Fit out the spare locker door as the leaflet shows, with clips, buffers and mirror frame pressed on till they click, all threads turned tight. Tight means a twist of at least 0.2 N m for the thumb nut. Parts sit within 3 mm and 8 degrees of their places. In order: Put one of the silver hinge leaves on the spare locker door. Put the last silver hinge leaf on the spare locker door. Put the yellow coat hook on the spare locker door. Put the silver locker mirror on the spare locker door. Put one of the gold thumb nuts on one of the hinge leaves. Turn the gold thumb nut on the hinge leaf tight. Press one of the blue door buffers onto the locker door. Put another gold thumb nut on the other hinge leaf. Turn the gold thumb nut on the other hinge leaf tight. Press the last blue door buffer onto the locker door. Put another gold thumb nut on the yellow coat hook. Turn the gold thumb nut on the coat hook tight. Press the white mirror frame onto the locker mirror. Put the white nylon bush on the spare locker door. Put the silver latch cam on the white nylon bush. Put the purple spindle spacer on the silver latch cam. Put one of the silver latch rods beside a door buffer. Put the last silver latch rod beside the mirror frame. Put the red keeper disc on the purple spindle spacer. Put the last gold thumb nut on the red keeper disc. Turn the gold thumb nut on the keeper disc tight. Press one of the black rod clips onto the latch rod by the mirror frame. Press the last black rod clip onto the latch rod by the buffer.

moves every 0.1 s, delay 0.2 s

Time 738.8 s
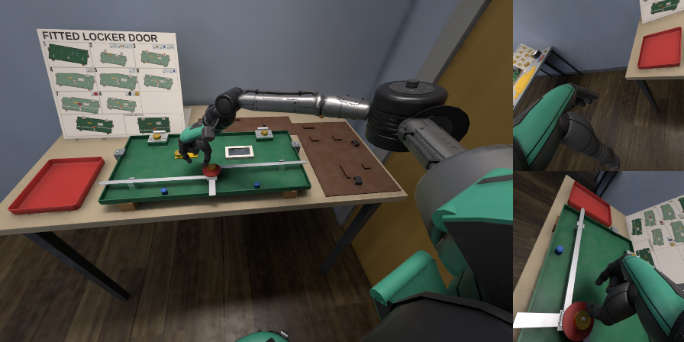C545 R461600369498600500402498521019t516523624i515572625m506543574r490540566l478539560e562537332 L369556261500600500576500435096t515512623i521394624m504394625r487393622l472396602e396520160 E470540

R505488500501494499500
R513486499500492499500t496487500
R526490496500492500500t504501500
R533498494500492500500t507511500
R522506496500494500500t507513500
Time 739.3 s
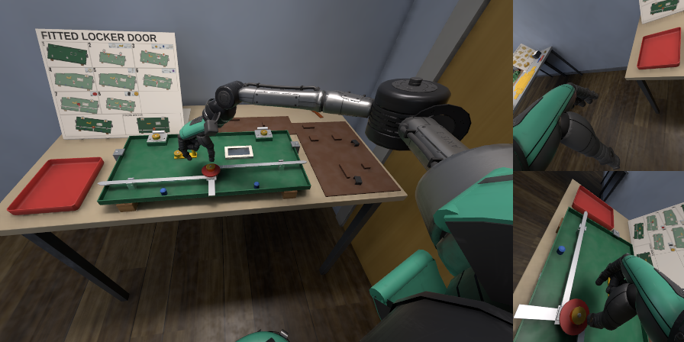C545 R463596368500600501401500514035t507507624i515572625m506543574r490540566l478539560e562536331 L369556261500600500576500435096t515512623i521394624m504394625r487393622l472396602e396520160 E470540

R507512499499497500500
R500513500499499500500
R499511500t501502500
hold
hold
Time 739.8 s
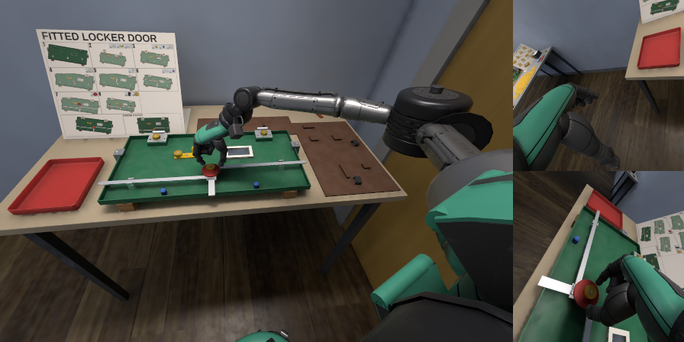C545 R472599367499600500400499506022t515520625i515572625m506543574r490540566l478539560e570538330 L369556261500600500576500435096t515512623i521394624m504394625r487393622l472396602e396520160 E470540

hold
hold
R500501498t500504500i500497500
R500501495500499500500t500505500i500495500
Rt500505500i500495500
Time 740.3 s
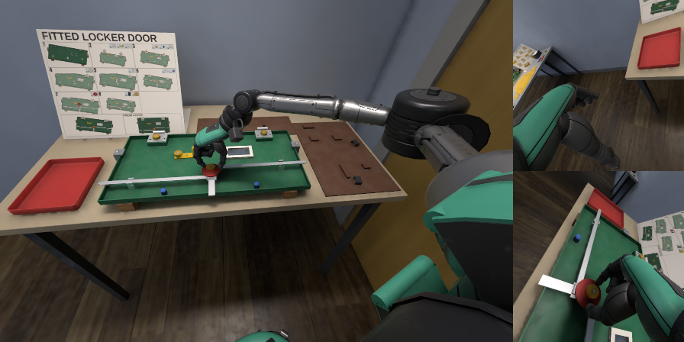C545 R472600367499600500400499506021t515521625i515572625m506543574r490540566l478539560e569539330 L369556261500600500576500435096t515512623i521394624m504394625r487393622l472396602e396520160 E470540

Rt500505500i500495500
Rt500505500i500495500
Rt500505500i500499500
Rt500505500
Rt500506498i501491498
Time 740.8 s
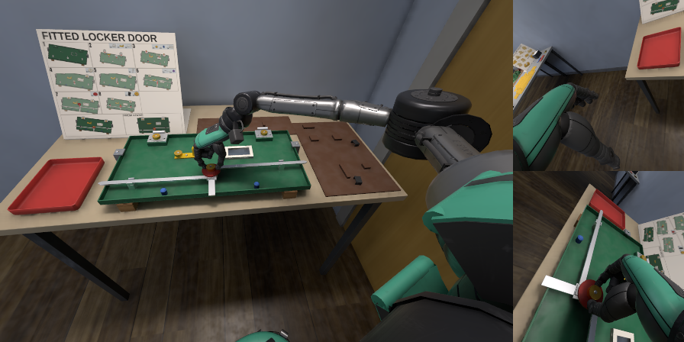C545 R472601366499600500400499505011t515529625i515567626m506543574r490540566l478539560e570539329 L369556261500600500576500435096t515512623i521394624m504394625r487393622l472396602e396520160 E470540

Rt501519493i503477492m500500497r500501498l501500498
Rt503531486i506465484r500500497
Rt504534484i507464482m500500497r500500497l501500497
Ri507465483m500500497r500500497
Rm500500497r500500497l501500497
Rm500500497r500500497
